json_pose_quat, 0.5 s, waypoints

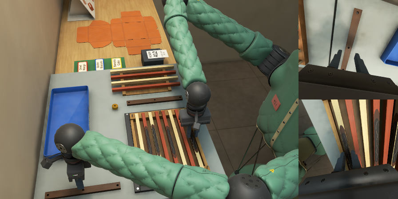R 546 36 51, 0 0 -100, 100 -3 0, 19. L 980 188 76, 0 0 -100, -2 -100 0, 40. Camera 865 814 966, -14 -73 -67, -98 18 0
{"right": {"position": [0.546, 0.036, 0.051], "rotation": [0.001, 0.717, 0.697, -0.001], "gripper": 0.019}, "left": {"position": [0.980, 0.188, 0.076], "rotation": [0.001, 1.000, -0.008, 0.000], "gripper": 0.040}}

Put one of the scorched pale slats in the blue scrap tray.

{"right": {"position": [0.546, 0.036, 0.036], "rotation": [0.001, 0.719, 0.695, -0.001]}, "left": {"position": [0.980, 0.188, 0.077]}}
